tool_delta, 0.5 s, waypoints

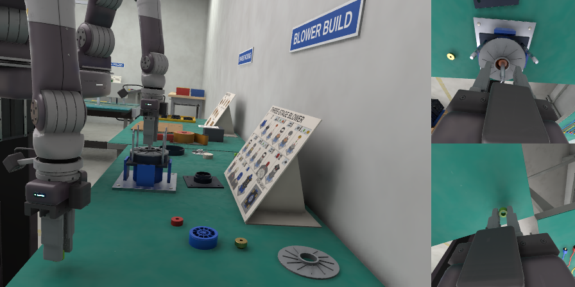R -231 289 494, 0 100 0, -10 0 -99, 19. L -182 187 982, 0 100 -1, -2 -1 -100, 50. Base. Camera 326, 2 18 98, 100 -9 0

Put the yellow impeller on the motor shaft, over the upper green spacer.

R498400452500500500481 L499472429500500498490 B500500500
